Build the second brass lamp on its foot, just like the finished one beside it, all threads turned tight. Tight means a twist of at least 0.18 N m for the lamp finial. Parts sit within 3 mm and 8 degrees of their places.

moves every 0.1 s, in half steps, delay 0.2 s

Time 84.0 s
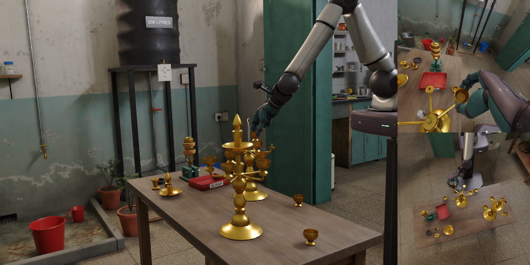C509 R556557599463593493485501599034t515522624i524571625m506571625r490542556l478542551e633439579

hold
hold
hold
Rt501508499i500497500m500496499r500501500
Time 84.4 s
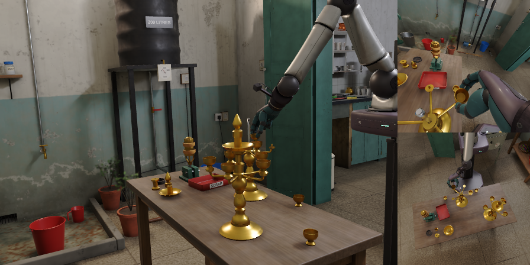C509 R556559599463593493485501599034t515522624i524571625m506571625r490542556l478542551e632439578

Rt500503500i500499500m500499500
Rt500499500i500501500m500501500r500499500
Rt500497500i500503500m500503500r500499500
Rt500495500i500505500m500505500
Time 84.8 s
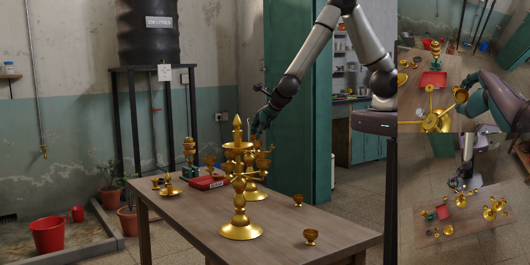C509 R556559599463593493485501599037t515521624i524572625m506572626r490542556l478542551e632439578

Rt500494500i500506500m500506500r500500503l500499504
Rt500496500r500499504l500499503
Rr500499507l500498505
Rl500500503
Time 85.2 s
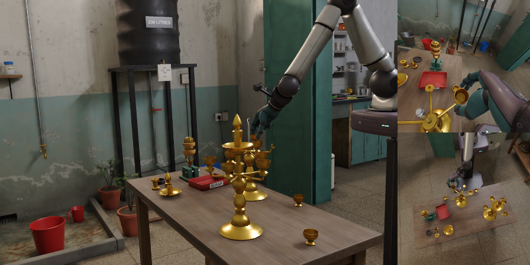C509 R556559599463593493485501599048t515515624i524578625m506579626r490541560l478540554e632439578

Rr500499504l500500503
Rr500500502
Rr500500502l500500502
Rl501499502
Rl501499502
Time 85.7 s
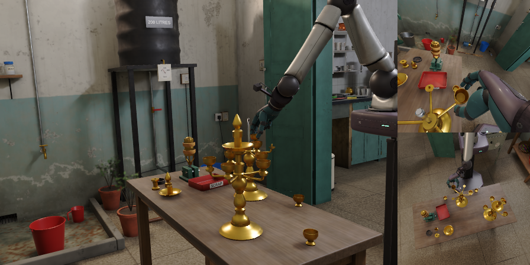C509 R556559599463593493485501599049t515515624i524579625m506579626r490540566l478540559e632439578

hold
R503498501
R509486497
R518472490500498500500t500499500i500501500m500501500
R531460462500494500500
R541458430500490500500i500502500m500501500
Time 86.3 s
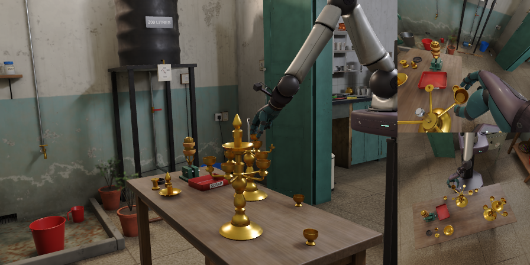C509 R557557598463593493484501599050t515514624i524579625m506579626r490540566l479539560e633438578

R546470397500486500500t500499500
R549486375501482502500t500498500i500502500m500502500
R544504361501480502500
R543518358498480501500t500498500i500502500m500502500
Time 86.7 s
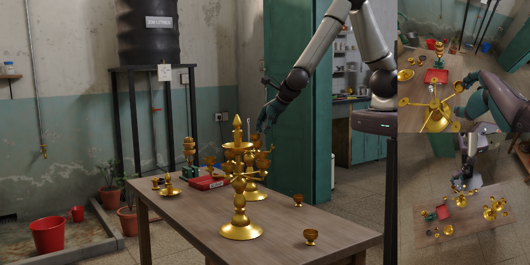C509 R564552583464593491477501597053t515513624i524581625m506581626r490540566l479539560e641435576

R539528357498480501500i500501500
R537538358498478501500t500498500i500502500m500502500
R533544359501478502500i500501500
R530550362501476502500t500498500i500502500m500502500
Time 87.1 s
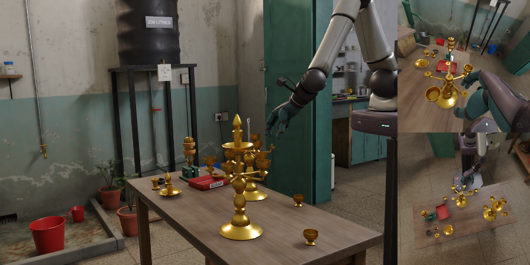C509 R569556563464592487468501595056t515511624i524583625m507583626r490540566l479539560e641436570

R526558364499476503500
R523564367499476503500t500498500
R521570367497474503500m500501500e468554414
R519572368499472503500i500501500
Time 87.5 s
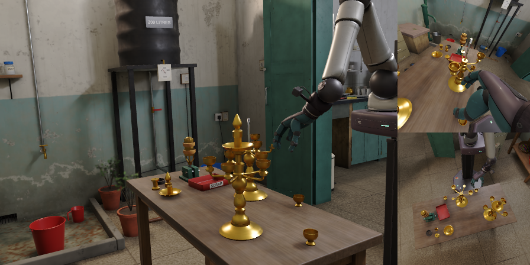C509 R572564542465592483457500590060t515510624i524584625m507584625r490540566l479539560e635442559

R517574369497470503500t500499500m500501500
R515574369497468503500t500499500i500501500m500501500
R514570370497466503500i500501500
R511568369497462503500
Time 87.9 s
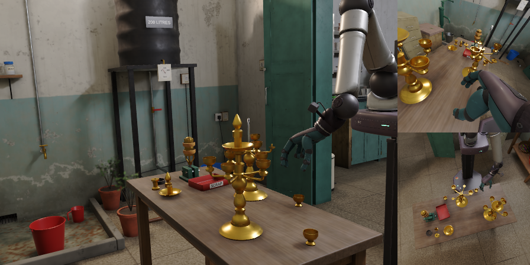C509 R575576521467592477443500582062t515508624i524585625m507585625r490540566l479539560e631452546

R510564367497460503500
R508562368495460504500m500501500
R507558375495462504500
R505552388495466504500
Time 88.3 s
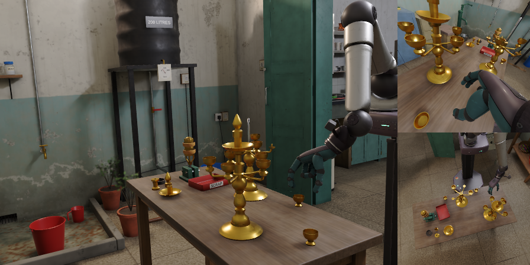C509 R576587497471591469426500568063t515508624i524586625m507586625r490540566l479539560e628462535

R502544415497474503500
R498536441496482501500
R497524467498490501500
hold
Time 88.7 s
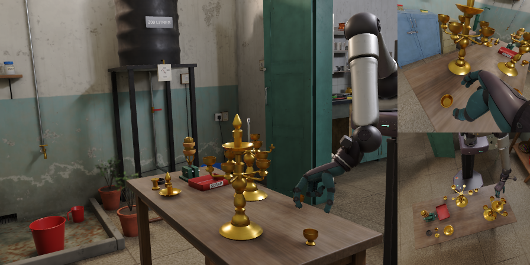C509 R577594484475590464418500557063t515508624i524586625m507586625r490540566l479539560e628471528

hold
hold
hold
hold
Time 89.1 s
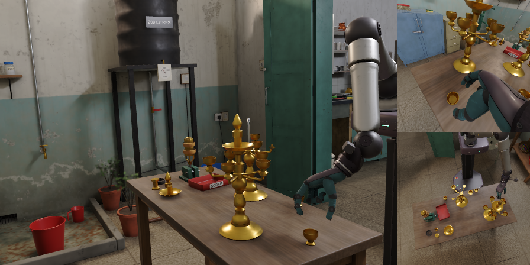C509 R576596482475590463417500556063t515508624i524586625m507586625r490540566l479539560e627473527

hold
R501496504
R499496504
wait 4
R497510499t500503500i500498500m500498500
R494522494t500508500i499496500m500496500r500500498l500500498
R490534489t500502500i500499500m500499500r499500500l501500500
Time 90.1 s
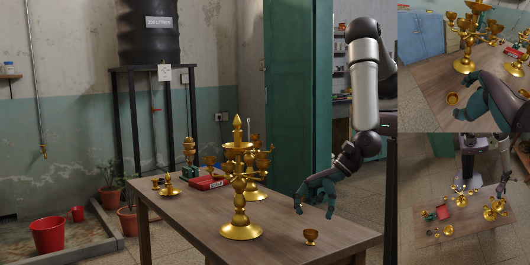C509 R576596482475590463417500556062t515508624i524585625m507586625r490540566l479539560e627473527

R488540483t500505500i500496500m500497500r500500499l500500499
R488542483t500501500i500499500m500499500r500500501l500500501
R488540485t500505500i500497500m500497500r500500499l500500499
R491536486t500500499i500499500m500499500r500500501l500500501
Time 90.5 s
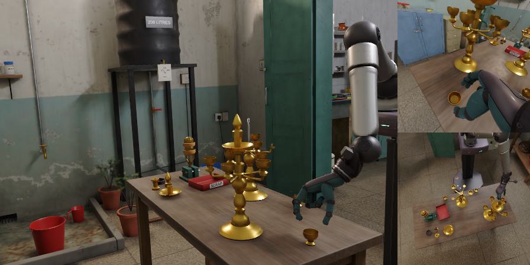C509 R574601480475590463417500556053t515514624i524581625m507583625r490540565l479539559e626479525

R492530490t500504500i500497500m500497500r500500499l501500500
Rt500499500i500497500m500496500r500500501l500500501
Rt500504500i500498500m500498499
Rt500499500m500498500
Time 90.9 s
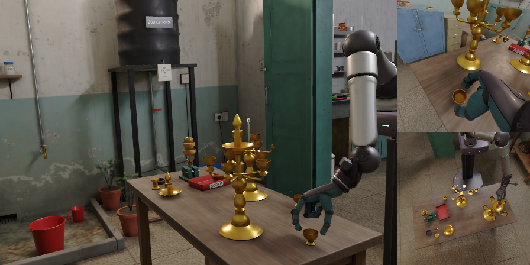C509 R573607478475590463417500556047t515517624i524579625m507579626r490540565l479539559e625484523

R501500502t500504500i500495500m500495500
Rt500504500
Ri500495500m500495500
Rt500504500i500495500m500495500
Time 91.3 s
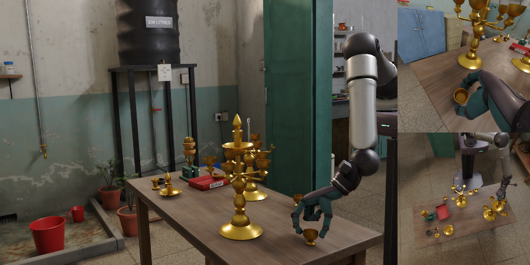C509 R572607478475590463417500556042t515519624i524575625m506575625r490540566l478539560e625485523

hold
Rt500502500i500499500m500499500
Rt500507499i500498499m500499499r500500498l501500498
Rt501511498i499496499m500497499r500500497
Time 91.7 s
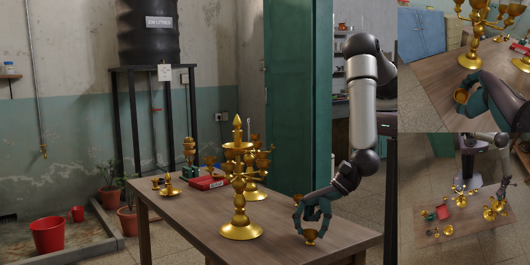C509 R572607478475590463417500556036t515521625i524572626m506571626r490540566l478539560e624485523

Ri499495499m500496499r500500497l501501497
Rt501511498i499493499m500494499r500500497
Rm500494498r500500497l501500498
Rr500500497l500500498
Rr500500497l500500498
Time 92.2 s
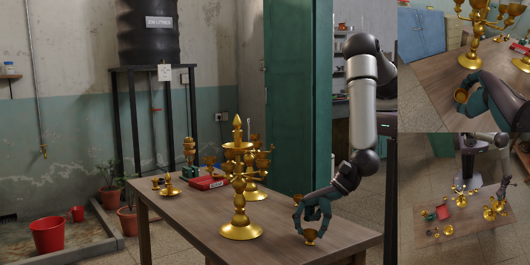C509 R572607478475590463417500556034t515522624i524572625m507571625r490540562l479540556e624485523

hold
Rr500501497l500501498
R501496502
R501482504
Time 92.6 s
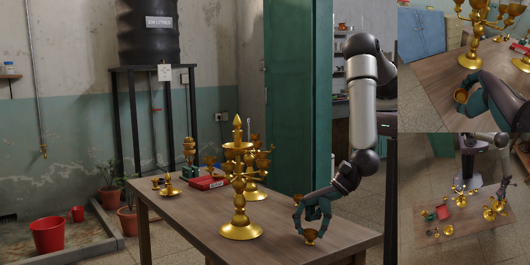C509 R572607478475590463417500556034t515522624i524571625m507571625r490541558l479540553e624485523

R501462508500504500500r500501499l500501498e509470507
R498428518500508500500
R496398531500514500500
R493376545500520500500t501512498r499501499
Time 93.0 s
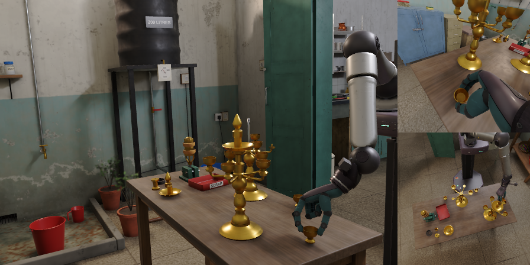C509 R572603478475590463418500557034t515522624i524571625m507571625r490542557l478542551e625481524

R491366558500526500500
R488366568500530500500
R485368573500532500500
R483370578500534500500
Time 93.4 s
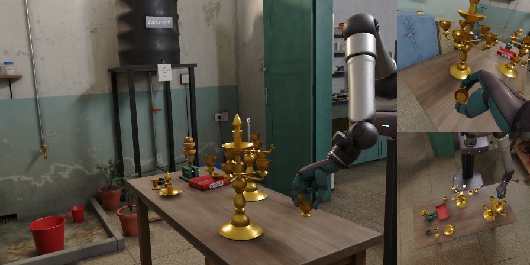C509 R570581487470589467427500568034t515522624i524571625m507571625r490542556l478542551e627466532

R481374583502536499500
R477376586502538499500
R475382592501540497500
R468388596499542498500
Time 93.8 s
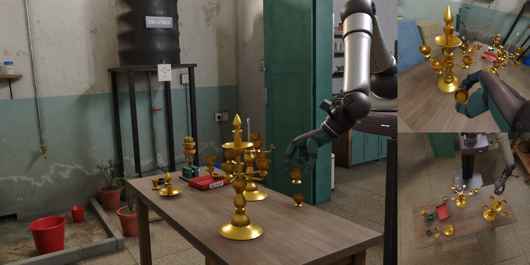C509 R568564498465590473439500579034t515522625i524571625m507571625r490542556l478542551e631453544

R461398601499542498500
R451412608502542499500
R441430614502544499500
R430454620501544497500e489492534
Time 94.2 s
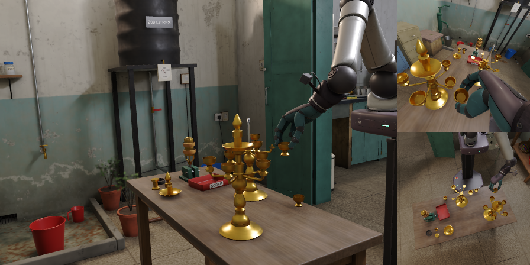C509 R561547515460590482460500592034t515522625i524571625m507571625r490542556l478542551e633445554

R422478623499542498500
R418498622500542500500
R419512624500540500500
R421520625501542502500
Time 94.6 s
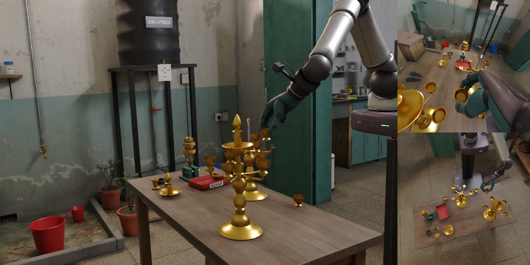C509 R549543534458590492482500598034t515522625i524571625m507571625r490542556l478542551e631445559

R424524627501544502500
R428526627501544502500
R431528624501544502500
R442530612501540504500
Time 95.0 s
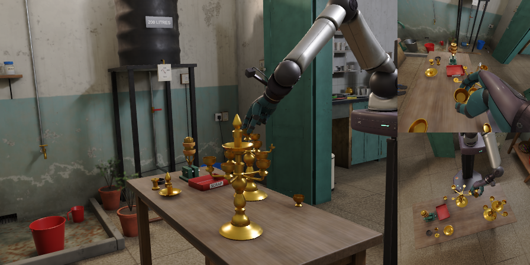C509 R538547551457590501502500600034t515522625i524571625m507571625r490542556l478542551e622450562

R452532593501534504500
R466532567501524502500
R480530545501516502500
R490520525
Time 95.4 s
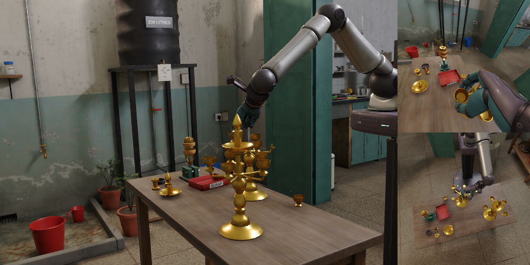C509 R529552567457590510522500598034t515522625i524571625m507571625r490542556l478542551e615457565

R498510511
hold
hold
hold
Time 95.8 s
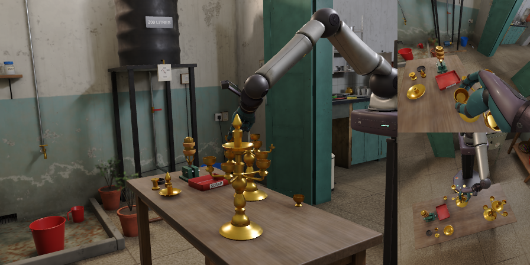C509 R528554570457589512525499597034t515522625i524571625m507571625r490542556l478542551e612459565

hold
hold
R502500499
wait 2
R503500501496500501500t501512497m499496499r500501500
R503504501495500504500
R503508503493500505500
R503512503
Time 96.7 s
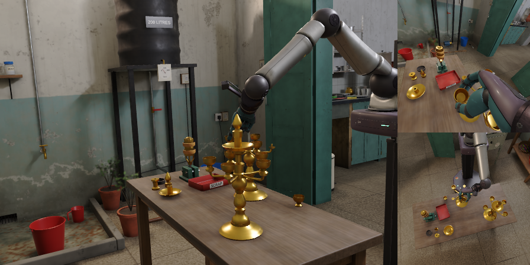C509 R528555569456589511525500597034t515522624i524571625m506571625r490543556l478542551e613459565

R503514503
R501514502
R503514501
R501514502e496510489
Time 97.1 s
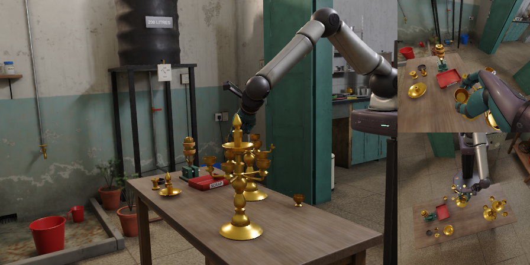C509 R528557569455589509524503597034t515523624i524571625m506571625r490543556l478542551e612459566

R503512501
hold
hold
hold
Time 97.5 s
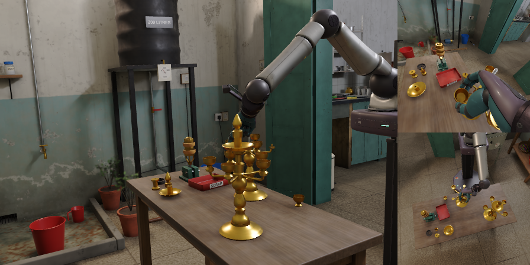C509 R528559569455589509524503597034t515523624i524571625m506571625r490543556l478542551e612460564

hold
Rt500506499i500497499m500498499
Rt499500500i500499500m500499500
Rt500498500i500502500m500502500
Rt500496500i500504500m500504500
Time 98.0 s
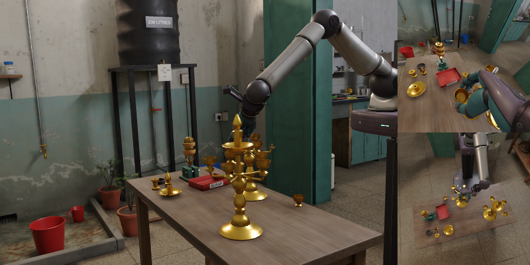C509 R529559569455589509524503597035t515522624i524572625m506571625r490543556l478542551e612460564

Rt500494500i500507500m500508500r500499502l500499501
Rm500506500r500500504l501497503
Ri500503500r500498506l501498505
Rr500499503
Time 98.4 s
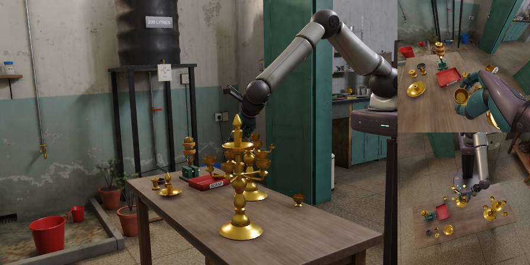C509 R529559569455589509524503597047t515516624i524578625m506578625r490542558l478540552e612460564

Rr500500502l500500502
Rm501500500r500500502l500500502
hold
Rr500500502
Rr500500502l501500502
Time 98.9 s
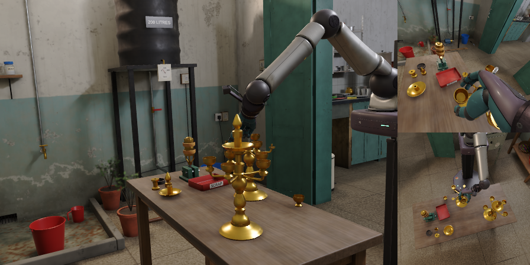C509 R529559569455589509524503597049t515515624i524579625m507579625r490541564l479539558e612460564

hold
Rr500499501l500500502
R502490499r500499501l500500501
R504474494500498500500
R498454477500490500500t500498500i500501500m500502500
R484432455499478498500
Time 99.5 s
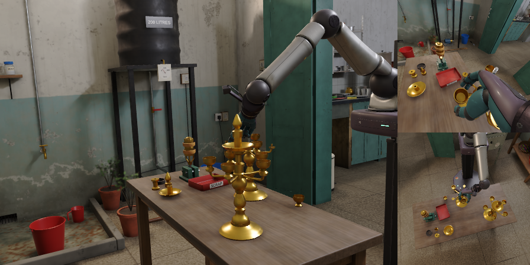C509 R529558569455589509524503597049t515515624i524579625m507579625r490540566l479539559e612460564

R476426437501468496500t500497500i500503500m500503500
R479432427501462496500
R508450433502462495500t500497500i500503500m500503500
R552470448501468496500
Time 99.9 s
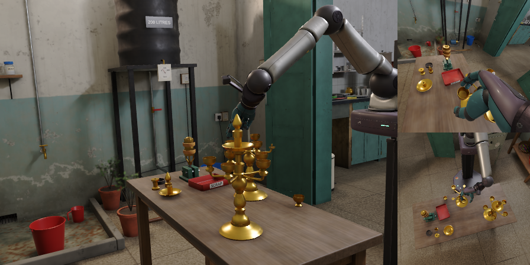C509 R526548560456590503511503599055t515512624i524582625m507582625r490540566l479539560e615456564

R596486466501474496500t500498500i500502500
R627500483501480497500
R645514496501482497500t500498500i500502500m500502500
R652528504501484497500
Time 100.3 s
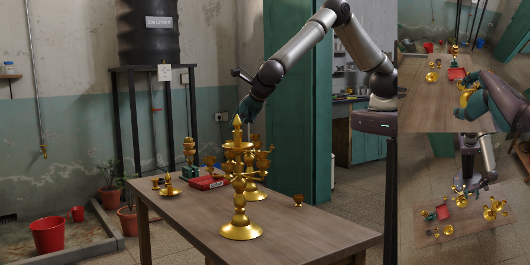C509 R539545553458591496494502600059t515510624i524584625m507584625r490540566l479539560e624448565

R652540510501482497500
R648550511501480497500
R643564513501478497500i500501500
R636576512501472497500e533486480
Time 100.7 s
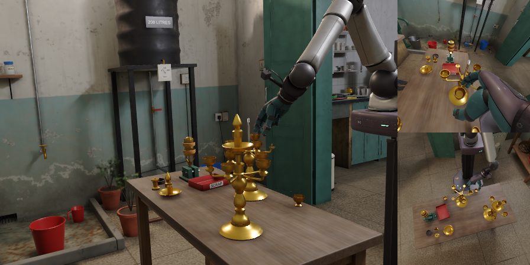C509 R562551553459591493484501599062t515508624i524585625m507586625r490540566l479539560e634440567

R624592509501468497500e514502468
R613606507501464497500
R596620502501462497500t500499500
R580630499501460497500
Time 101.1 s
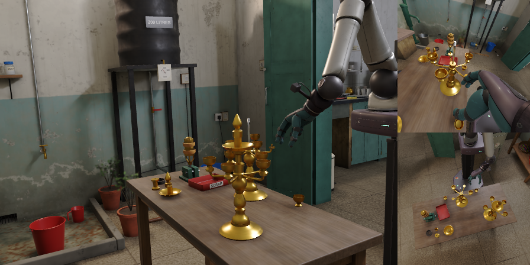C509 R581565554461591487468500595062t515508624i524586625m507586625r490540566l479539560e638439563

R559634494499462498500
R537630489499470498500
R517612488499478498500
R502586489
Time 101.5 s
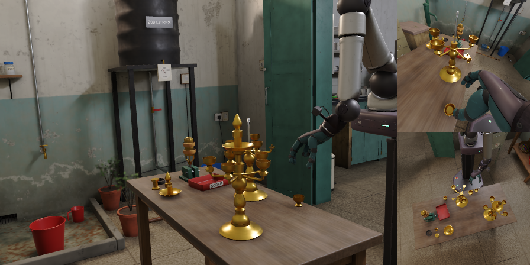C509 R589586553465592480451500587063t514508624i524586625m507586625r490540566l479539560e628451550

R497556492
R497530497
R497512499
hold
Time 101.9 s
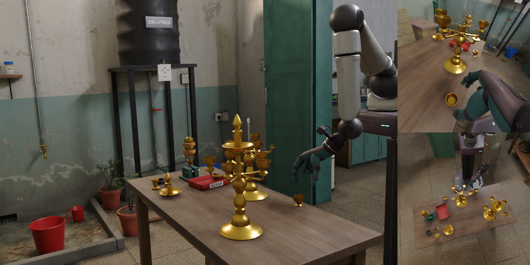C509 R589595551466592479447500585063t514508624i524586625m507586625r490540566l479539560e622461544

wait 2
R497510499t501504500i500498500m499498500
R492522494t501509500i499496500m499496500r500500498l500501498
R487536492498498501500t500502500i500499500m500499500r500499500l501500500
R484542491t500505500i500497500m500497500r500500499l500500499
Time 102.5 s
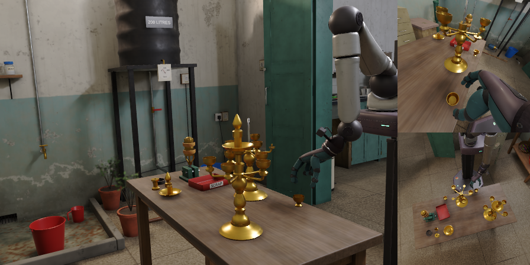C509 R589596551466592479447500585057t515511624i524584625m506584625r490540565l478539559e621463543

R484544491t500501500i500499500m500499500r500500501l500500501
R484542491t500505500i500497500m500497500r500500499l500500499
R487536494t499500500i500499500m500499500r500500501l500500501
R490530495t500505500i500497500m500497500r500501500l501500500
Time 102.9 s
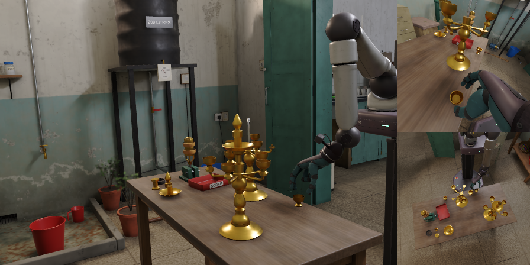C509 R586603549466592478447500585051t515515624i524582625m506581625r490540565l478539559e617470541

Rt500499500i500497500m500497500r500500501l500500501
R497510499t500503500m500498500
Rt500498500m500499500
Rt500504500i500495500m500495500
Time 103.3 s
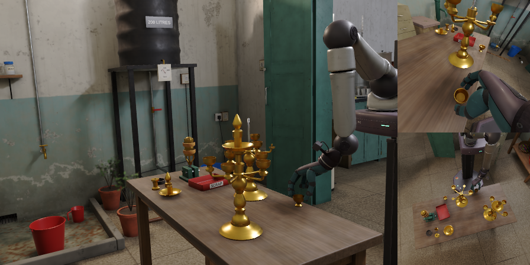C509 R585607548466592478447500585046t515517624i524578625m506578625r490540566l478539559e615473540

Rt500504500i500495500
Ri500495500m500495500l501500500
Rt500504500i500495500m500495500
Rt500501500i500498500m500498500
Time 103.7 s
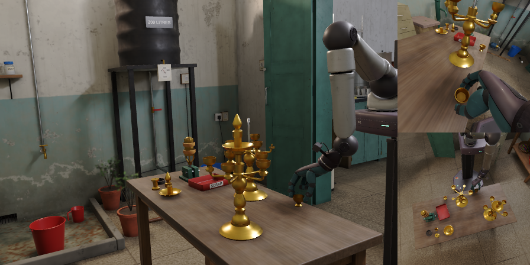C509 R584607548466592478447500585039t515520624i524574626m506574625r490540566l478539560e615474540

Rt500504499
Rt501509498i499497499m500498499r500500497l500500498
Rt501512498i499495499m500496499
Rt501510498m500495498r500500497l501500497
